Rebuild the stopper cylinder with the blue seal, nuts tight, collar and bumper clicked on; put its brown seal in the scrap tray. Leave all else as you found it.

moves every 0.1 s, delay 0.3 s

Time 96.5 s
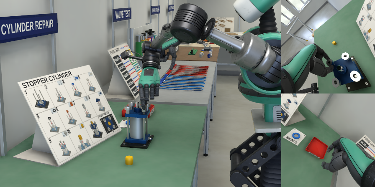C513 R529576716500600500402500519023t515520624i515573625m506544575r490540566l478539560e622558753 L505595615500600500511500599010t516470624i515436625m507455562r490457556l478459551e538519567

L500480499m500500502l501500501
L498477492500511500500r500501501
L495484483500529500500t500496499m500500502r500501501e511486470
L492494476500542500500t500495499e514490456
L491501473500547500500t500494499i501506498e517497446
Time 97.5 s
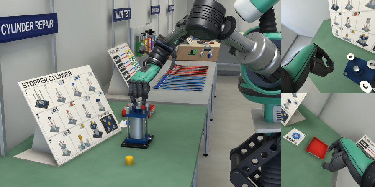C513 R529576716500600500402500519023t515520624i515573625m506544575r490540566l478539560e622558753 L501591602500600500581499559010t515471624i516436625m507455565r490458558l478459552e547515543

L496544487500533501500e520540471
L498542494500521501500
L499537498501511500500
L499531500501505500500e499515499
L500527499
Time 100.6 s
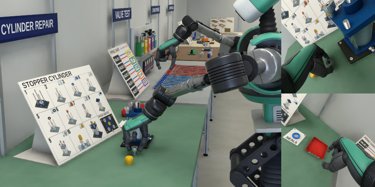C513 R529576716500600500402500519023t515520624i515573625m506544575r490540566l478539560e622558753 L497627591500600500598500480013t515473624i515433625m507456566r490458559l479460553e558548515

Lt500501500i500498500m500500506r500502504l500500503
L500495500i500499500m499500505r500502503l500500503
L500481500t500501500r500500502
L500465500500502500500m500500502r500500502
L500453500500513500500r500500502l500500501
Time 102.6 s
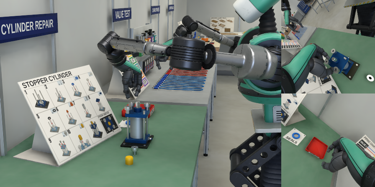C513 R529576716500600500402500519023t515520624i515573625m506544575r490540566l478539560e622558753 L494586623500600500428500430018t515476624i515430625m506457574r490460566l479461559e536539548

L500524507499530501500
L499524501499514501500
L499517499
L499508499
hold
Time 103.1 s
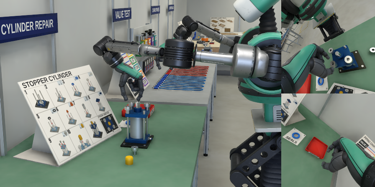C513 R529576716500600500402500519023t515520624i515573625m506544575r490540566l478539560e622558753 L494594633500600501400500498018t515476624i515430625m506457574r490460566l479461559e532544585

hold
Lt500498500i500502500
Lt500493500i500508500
Lt500499500i500502500
L500500499500498500500t501493499i501507499m500500499r500499499l500500499
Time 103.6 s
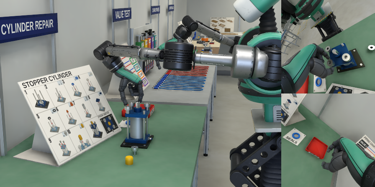C513 R529576716500600500402500519023t515520624i515573625m506544575r490540566l478539560e622558753 L493597633500600500400500499018t515476624i515430625m506457574r490460566l479461559e532546586

L500500500500493500500t500502500i500504500m500500501r500499500l500500501
L500500500500485500500e497497485
L500500499500467500500t500496499i500504499m500499500l501500500
L499500498500450500500t501488497i501510496m500500497r500500497l500500497e497496440
L499499498501441500500t501483495i502515494l501500497
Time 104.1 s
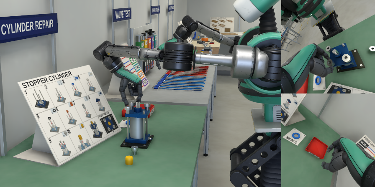C513 R529576716500600500402500519023t515520624i515573625m506544575r490540566l478539560e622558753 L493597633500600500400500492012t515473624i516436626m506457574r490460566l479461559e532546585

L500498497501439500500t503485496m500500497r500500497e508491431
L500498497501438500500t504485496i503515495m500500497r500500497l501500498
L501498498501439500500m500500497l500500498e519482445
L501498498502445501500m500500497r500500497l500500498
L501499498502451501500m500500497r500500497l500500498e518471474
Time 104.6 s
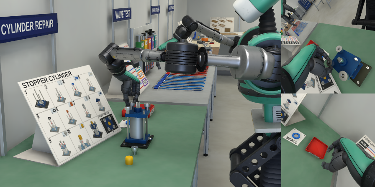C513 R529576716500600500402500519023t515520624i515573625m506544575r490540566l478539560e622558753 L493597633500600498449498414008t513470623i515437625m506456571r490460563l479461557e532544557

L502499499501455501500e515461491
L502498499501460500500m500500497r500499497l500499498
L501498499501464500500
L501499499500465500500t505486496m500500497l500499498e508471511
L502499500500463501500e502487509
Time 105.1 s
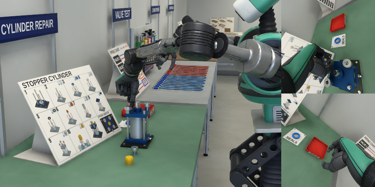C513 R529576716500600500402500519023t515520624i515573625m506544575r490540566l478539560e622558753 L493597632500600499539499408008t513470623i516436625m506456567r490460559l479460554e541530540

L502499500500461501500m500499498r499499499l500499499e494506507
L501499500500459501500e489514510
L501499501500452500500
L501499502500444500500
L501499503499440501500
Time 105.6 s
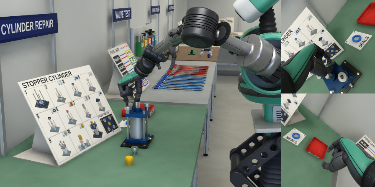C513 R529576716500600500402500519023t515520624i515573625m506544575r490540566l478539560e622558753 L493597632501600500588500453009t514470623i516437625m506456563r490458557l478459551e543521544

L501499503499439501500e491498558
L500499503499439501500
L500499503499439500500
L500499502500439500500t506485496i501515495r500499499e498513551
L500499502500442500500
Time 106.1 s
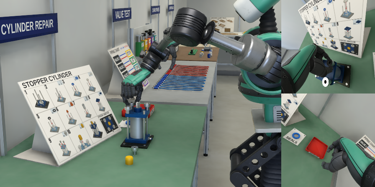C513 R530575715500600500402500519023t515520624i515573625m506544575r490540566l478539560e622558753 L494597632500600501585499553009t514470624i516437625m506455563r490458556l478459551e537522564

L500499502499462500500
L500499502499485500500
L499499501
hold
Lt504489497i502513496
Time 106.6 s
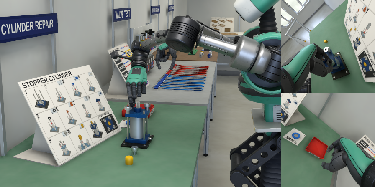C513 R529576716500600500402500519023t515520624i515573625m506544575r490540566l478539560e622558753 L494597633500600500512500599009t515469624i515436625m507455563r490457556l478458551e536529586

L498499500500506500500t501496499i500505499
L498498500500514500500t500501500i500499500
L498497500500531501500t500501500i500499500e503483482
L498495500500549501500t500502500i500499500
L499495499500559500500t500502500i500499500
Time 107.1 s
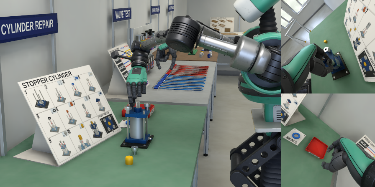C513 R530576716500600500402500519023t515520624i515573625m506544575r490540566l478539560e622558753 L494597633500600500517500598010t515470624i515435625m507455563r490457556l478458551e536529586

L499495498500560500500t500502500e506484451
L500498498500560500500e508489449
L500499499500560500500
L500499499500561500500
L499500499500560500500t499501500m500501505r500502503l500501503e510513450
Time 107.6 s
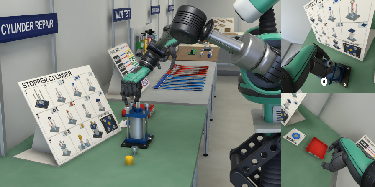C513 R529576716500600500402500519023t515520624i515573625m506544575r490540566l478539560e622558753 L493595632500600500590500544014t515473624i515433625m506455563r490457556l478458551e538520568

L499500499501553500500i500499500m500502507r500502506
L499499500501545500500m500501508r500501505l501502506
L499499500501541500500r500500503
L499499500501539500500t500501501m500499504r500500502l500500503
L499500500501538500500m500500502r500500502l500500502
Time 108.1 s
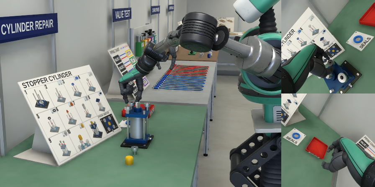C513 R529576715500600500402500519023t515520624i515573625m506544575r490540566l478539560e622558753 L493595632500600499583499444015t515474624i515432626m507457568r490459560l478460554e542524543

L499501500500539499500t500501500m500500502r500500502l500500502
L499501500500542499500m500500502r500500502
L500500501500546499500r500500502
L500500501500550499500e484519531
L501500501500555499500
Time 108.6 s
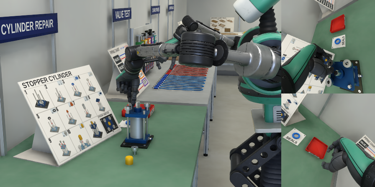C513 R529576716500600500402500519023t515520624i515573625m506544575r490540566l478539560e622558753 L493595632499600499524499403016t515475624i515431626m507457573r490459564l478461559e541536538

L501500501500559499500r500501501
L501502501499560499500e487508566
L501503502499561500500
L501504502499561500500
L502504501498551499500
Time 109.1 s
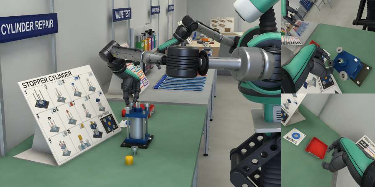C513 R529576716500600500402500519023t515520624i515573625m506544575r490540566l478539560e622558753 L493595632499600500440500420017t515476624i515431626m507457574r490459565l478461559e533546555

L502501500498528500500
L501500499498509500500
hold
hold
L500500500499499501500t500496500i500505500
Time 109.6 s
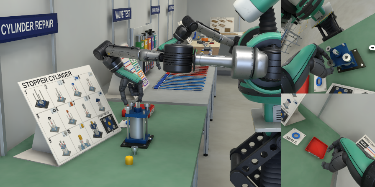C513 R529576716500600500402500519023t515520624i515573625m506544575r490540566l478539560e622558753 L493597633500600501400500499017t515476624i515431626m507457574r490460566l478461559e532548585

L500500501500497501500i500506500e498495497
L500499500500493500500t500496500i500506500e499497492
L500499499500486500500t500499500i500505500
L499500499500467500500t501495499i501507498m500500499r500500499
L499500498500450500500t502488497i502512496m500500497r500500497l501500498e497500441
